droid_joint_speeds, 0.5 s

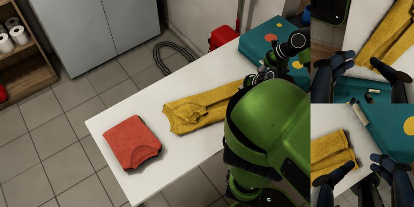R joints 9 -8 132 30 -100 118, 431 -244 137, 13 -17 -98, -49 -87 8, 30, tips 0 -24 145, 12 24 147, -12 23 147. L joints -56 3 117 -38 -93 -118, 383 -100 124, 11 -14 -98, 96 25 8, 30, tips 0 24 145, 12 -23 147, -12 -23 147. Torso joints 632. Base. Camera -92 488 1136, 55 -22 -81, -51 -85 -12

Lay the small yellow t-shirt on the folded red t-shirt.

[0.17, 0.14, -0.16, 0.27, -0.12, 0.34, 0.76, 0.000, 0.000, 0.000, 0.000, 0.000, 0.000, 0.000, 0.000, 0.000, -0.15, 0.05, -0.07, -0.08, -0.06, 0.14, 0.77, 0.000, 0.000, 0.000, 0.000, 0.000, 0.000, 0.000, 0.000, 0.000, 0.000, 0.000, 0.000, 0.000]
